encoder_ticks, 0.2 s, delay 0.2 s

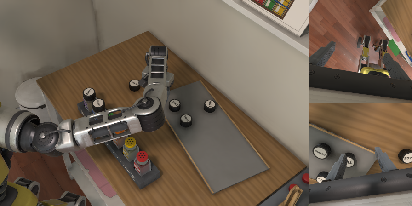R joints 117 63 -120 83 -77 86 24, 468 -417 922, 0 1 -100, 14 99 1, 64. L joints -13 139 42 98 141 -99 37, 348 249 1169, 0 0 -100, 0 -100 0, 110. Torso joints 337. Base. Camera -479 -719 1973, 64 21 -74, 31 -95 0
3376,2768,679,2993,1172,3021,2325,64,1905,3628,2528,3164,3651,917,2470,110,337,0,0,2048

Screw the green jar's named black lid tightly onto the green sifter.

3265,2702,704,2757,1189,2982,1881,64,1905,3627,2528,3165,3651,917,2470,110,337,0,0,2048
